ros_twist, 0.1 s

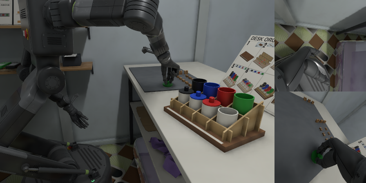R 496 -333 795, 3 1 -100, 98 20 3, 15, tips 15 30 124, 24 60 126, 7 61 125, -10 40 66, -22 39 59. L 218 192 410, 46 -74 -48, -18 -61 77, 96, tips 15 12 123, 21 -106 124, 4 -106 125, -13 -107 122, -28 -104 102. Base. Camera -211 -1010 1091, 56 75 -34, 80 -60 -1

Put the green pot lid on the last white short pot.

right_twist: {linear: {x: 0.000, y: 0.000, z: 0.000}, angular: {x: 0.00, y: 0.00, z: 0.00}}
right_gripper: {position: 0.000}
right_thumb: {thumb_x: 0.001, thumb_y: 0.019, thumb_z: 0.000}
right_index: {index_x: 0.001, index_y: -0.024, index_z: 0.001}
right_middle: {middle_x: 0.000, middle_y: -0.012, middle_z: 0.001}
right_ring: {ring_x: 0.000, ring_y: 0.000, ring_z: 0.000}
right_little: {little_x: 0.000, little_y: 0.000, little_z: 0.000}
left_twist: {linear: {x: 0.000, y: 0.000, z: 0.000}, angular: {x: 0.00, y: 0.00, z: 0.00}}
left_gripper: {position: 0.096}
left_thumb: {thumb_x: 0.000, thumb_y: 0.000, thumb_z: 0.000}
left_index: {index_x: 0.000, index_y: 0.000, index_z: 0.000}
left_middle: {middle_x: 0.000, middle_y: 0.000, middle_z: 0.000}
left_ring: {ring_x: 0.000, ring_y: 0.000, ring_z: 0.000}
left_little: {little_x: 0.000, little_y: 0.000, little_z: 0.000}
cmd_vel: {linear: {x: 0.000, y: 0.000}, angular: {z: 0.00}}
